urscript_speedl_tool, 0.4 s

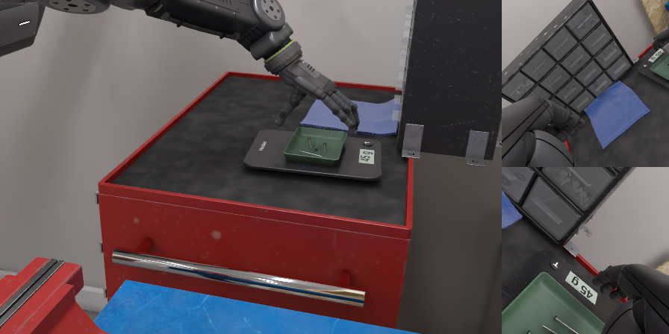R 118 342 923, 4 100 -1, 96 -5 -26, 81, tips 13 -23 96, 18 102 97, 3 101 98, -11 102 95, -24 99 77. L -44 113 1237, 0 100 0, -97 0 25, 81, tips 13 10 103, 18 -89 104, 3 -90 105, -11 -90 102, -24 -88 86. Camera 401, 1 41 91, 100 -3 0

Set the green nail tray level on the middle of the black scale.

speedl(in_tool([-0.046, -0.107, -0.100, 0.00, 0.00, 0.00]), a=5) # right
rq_move(0) # right
set_thumb([0.000, 0.000, 0.000]) # right
set_index([0.000, 0.000, 0.000]) # right
set_middle([0.000, 0.000, 0.000]) # right
set_ring([0.000, 0.000, 0.000]) # right
set_little([0.000, 0.000, 0.000]) # right
speedl(in_tool([0.000, 0.000, 0.000, 0.00, 0.00, 0.00]), a=5) # left
rq_move(0) # left
set_thumb([0.000, 0.000, 0.000]) # left
set_index([0.000, 0.000, 0.000]) # left
set_middle([0.000, 0.000, 0.000]) # left
set_ring([0.000, 0.000, 0.000]) # left
set_little([0.000, 0.000, 0.000]) # left
